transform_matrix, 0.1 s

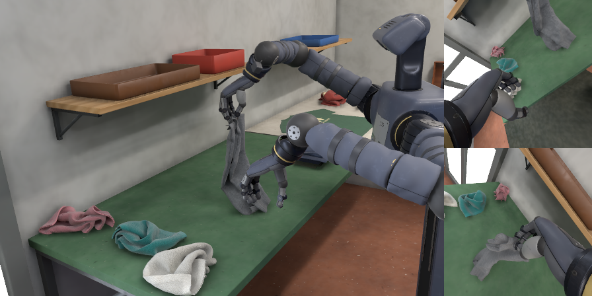R 551 -42 310, 0 0 -100, 99 -12 0, 0, tips 14 46 121, 22 57 126, 3 58 125, -13 51 122, -28 53 109. L 459 288 193, 0 0 -100, -82 58 0, 52, tips 15 -13 124, 21 -80 125, 4 -80 125, -13 -81 122, -27 -83 109. Base. Camera 479 1228 647, 9 -94 -32, -100 -7 -5
right matrix: 0.117 0.993 -0.001 0.551 0.993 -0.117 0.004 -0.042 0.004 -0.001 -1.000 0.310; gripper: 0.000; thumb: 0.014 0.046 0.121; index: 0.022 0.057 0.126; middle: 0.003 0.058 0.125; ring: -0.013 0.051 0.122; little: -0.028 0.053 0.109
left matrix: -0.578 -0.816 0.002 0.459 -0.816 0.578 -0.002 0.288 0.000 -0.002 -1.000 0.193; gripper: 0.052; thumb: 0.015 -0.013 0.124; index: 0.021 -0.080 0.125; middle: 0.004 -0.080 0.125; ring: -0.013 -0.081 0.122; little: -0.027 -0.083 0.109
base: 0.000 0.000 0.000

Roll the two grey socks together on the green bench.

right matrix: 0.091 0.996 -0.001 0.526 0.996 -0.091 0.004 -0.040 0.004 -0.001 -1.000 0.337; thumb: 0.021 0.079 0.100; index: 0.019 0.031 0.113; middle: 0.004 0.046 0.119; ring: -0.012 0.052 0.121; little: -0.027 0.053 0.109
left matrix: -0.578 -0.816 0.002 0.459 -0.816 0.578 -0.002 0.289 0.001 -0.002 -1.000 0.193; thumb: 0.015 -0.014 0.124; middle: 0.004 -0.079 0.125
